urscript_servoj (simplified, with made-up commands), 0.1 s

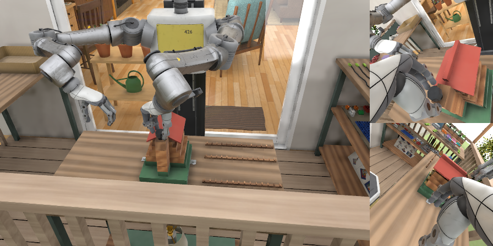R joints 63 76 -52 111 119 -68 -44, 570 -266 983, 0 0 -100, 2 100 0, 74, tips 11 6 134, 25 96 135, 7 96 136, -12 97 131. L joints 96 15 -57 32 117 -106 -91, 707 -9 1035, 0 0 -100, 71 70 0, 39, tips 14 -24 134, 25 -80 136, 6 -78 135, -11 -46 66. Torso joints 670. Base. Camera 1417 153 1574, -81 -9 -57, -9 100 -3
right: servoj([1.1032, 1.3321, -0.8995, 1.9424, 2.0733, -1.1835, -0.7676])
right: rq_move(74)
right: set_thumb([0.011, 0.006, 0.134])
right: set_index([0.025, 0.096, 0.135])
right: set_middle([0.007, 0.096, 0.136])
right: set_ring([-0.012, 0.097, 0.131])
left: servoj([1.6673, 0.2670, -0.9862, 0.5535, 2.0372, -1.8546, -1.5921])
left: rq_move(159)
left: set_thumb([0.014, -0.024, 0.134])
left: set_index([0.025, -0.080, 0.136])
left: set_middle([0.006, -0.078, 0.135])
left: set_ring([-0.011, -0.046, 0.066])
set_torso([0.670])
set_base([0.000, 0.000, 0.0000])

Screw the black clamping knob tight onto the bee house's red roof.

right: servoj([1.1029, 1.3309, -0.9010, 1.9446, 2.0702, -1.1815, -0.7651])
right: set_thumb([0.011, 0.005, 0.134])
right: set_index([0.024, 0.096, 0.135])
left: servoj([1.6146, 0.4179, -1.0575, 0.8499, 2.1176, -1.6474, -1.3247])
left: rq_move(162)
left: set_index([0.026, -0.078, 0.136])
left: set_middle([0.006, -0.077, 0.135])
left: set_ring([-0.011, -0.045, 0.070])
set_torso([0.671])
